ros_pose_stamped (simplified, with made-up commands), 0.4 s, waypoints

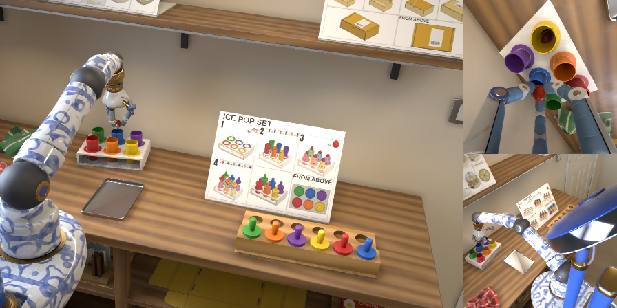R 725 75 145, 19 3 -98, -54 84 -7, 19, tips 0 -18 146, 14 8 146, -16 10 146. Base. Camera -800 -649 957, 86 17 -48, 23 -97 8
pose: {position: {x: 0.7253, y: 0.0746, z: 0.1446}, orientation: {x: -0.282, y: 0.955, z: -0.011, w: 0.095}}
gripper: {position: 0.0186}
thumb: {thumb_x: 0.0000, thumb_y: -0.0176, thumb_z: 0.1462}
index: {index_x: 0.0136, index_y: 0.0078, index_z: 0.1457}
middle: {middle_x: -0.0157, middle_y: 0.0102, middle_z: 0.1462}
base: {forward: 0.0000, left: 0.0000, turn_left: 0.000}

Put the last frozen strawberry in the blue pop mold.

pose: {position: {x: 0.7504, y: 0.0898, z: 0.1431}, orientation: {x: -0.278, y: 0.955, z: -0.013, w: 0.107}}
gripper: {position: 0.0040}
thumb: {thumb_x: 0.0000, thumb_y: -0.0106, thumb_z: 0.1432}
index: {index_x: 0.0066, index_y: 0.0038, index_z: 0.1417}
middle: {middle_x: -0.0067, middle_y: 0.0042, middle_z: 0.1422}
base: {forward: 0.0000, left: 0.0002, turn_left: 0.000}
